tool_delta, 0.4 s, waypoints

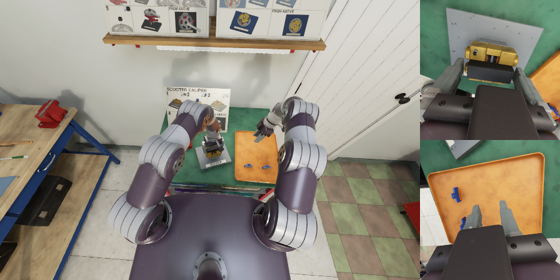R 274 772 510, -29 95 -8, 5 10 99, 36. L 16 827 468, 0 100 0, 96 0 28, 94. Base. Camera 922, 0 84 54, 100 0 0

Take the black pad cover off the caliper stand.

R500500500 L500500501500500500460 B500500500
